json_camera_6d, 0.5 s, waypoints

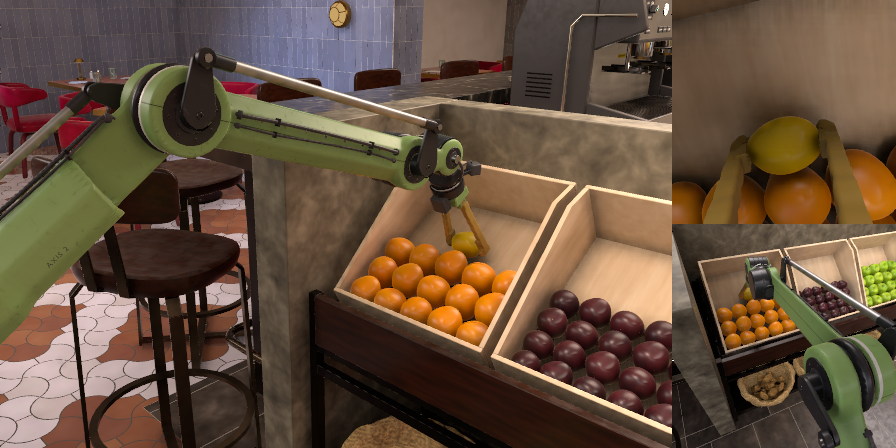R 288 42 1384, 36 70 61, 70 23 -67, 68. Camera 1424, 0 -95 -33
{"arm": {"position": [0.288, 0.042, 1.384], "rotation": [0.615, -0.673, 0.411, 0.702, 0.229, -0.675], "gripper": 0.068}}

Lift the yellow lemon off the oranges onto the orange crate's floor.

{"arm": {"position": [0.290, 0.047, 1.388], "rotation": [0.614, -0.674, 0.410, 0.702, 0.229, -0.675], "gripper": 0.062}}
